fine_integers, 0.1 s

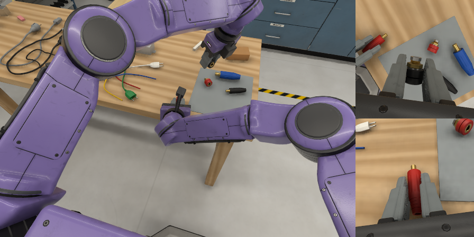R 575 148 19, 87 15 -47, 17 -98 1, 20. L 650 69 167, 22 28 -93, 79 -62 0, 27. Camera 120 20 576, 56 16 -81, 28 -96 0
57480,14830,1929,-26159,-2363,-15690,2033,65012,6921,16721,-26442,-12863,-4820,2677

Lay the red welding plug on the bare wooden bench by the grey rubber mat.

57505,14796,1792,-26163,-2359,-15688,36,64995,6905,16748,-26440,-12860,-4823,5
